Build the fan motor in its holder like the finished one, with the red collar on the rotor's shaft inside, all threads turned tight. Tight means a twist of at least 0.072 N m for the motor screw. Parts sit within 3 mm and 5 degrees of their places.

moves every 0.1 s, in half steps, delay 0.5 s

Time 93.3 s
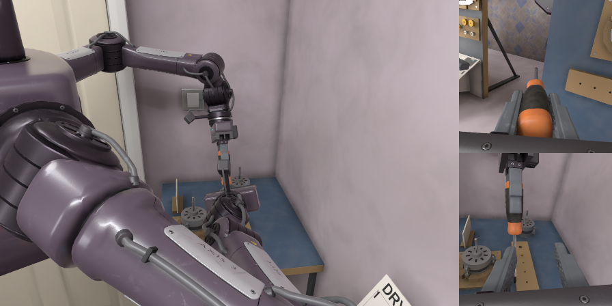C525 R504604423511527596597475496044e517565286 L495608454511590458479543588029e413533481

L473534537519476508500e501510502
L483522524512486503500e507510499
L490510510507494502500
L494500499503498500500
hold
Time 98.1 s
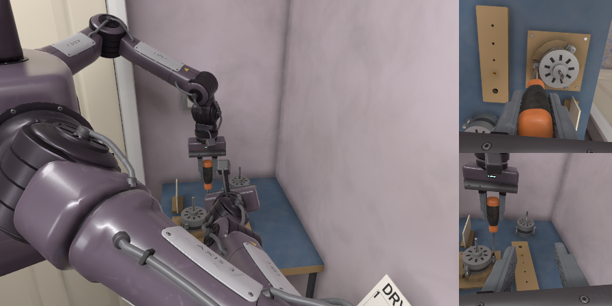C525 R503604423511527596597475496044e517565286 L482626474501600502401501488029e415521478

L497492500500396500500
L496498498500386500500
L497498500500384500500
L497498500500384500500
L497498500500384500500e504516502
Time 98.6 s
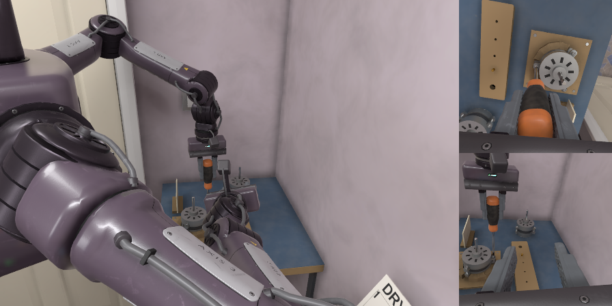C525 R504604423511527596597475496044e517565286 L482625475501600501404501472029e414522479

L497498500500382500500e507508499
L499498498500382500500e510502497
L497500497500384500500e506500498
L496498498500384500500e506500498
L497498500500384500500
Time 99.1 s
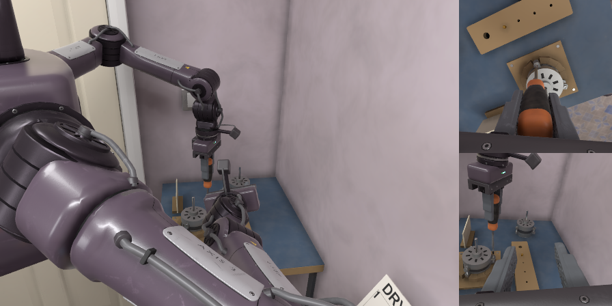C525 R504604423511527596597475496044e517565285 L482624475500600501477501403029e413529481

L497498500500384500500e504504499
L496500498500382500500
L497496497499382498500e502498499
L496498498499384498500
L497496500500384500500e498504501
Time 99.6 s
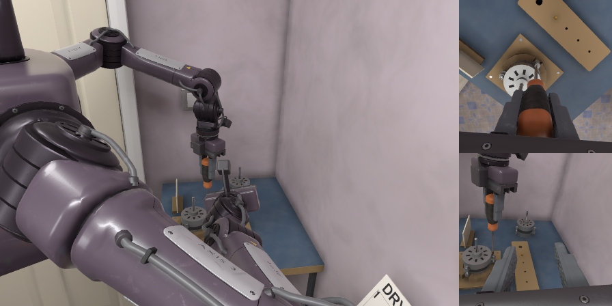C525 R504604423511527596597475496044e517565286 L482624475498600500578501438029e413529481

L496500498500382500500e506498498
L499498498500384500500
L497500497500384500500e504504499
L497502497499386498500
L499504498499408498500e503510500
